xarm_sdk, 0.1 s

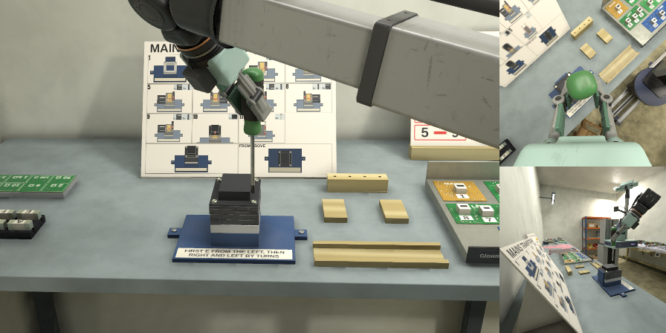R 613 -492 252, -41 -46 -79, -75 66 0, 32. Base. Camera 566 285 505, 6 -91 -41, -100 -6 -2
arm.set_servo_cartesian([613.0, -491.8, 251.6, 179.8, -38.2, -131.3])
arm.set_gripper_position(287)
base.move(0.0, 0.0, 0.0)

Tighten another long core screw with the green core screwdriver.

arm.set_servo_cartesian([612.6, -495.4, 260.1, 179.8, -38.2, -107.6])
arm.set_gripper_position(234)
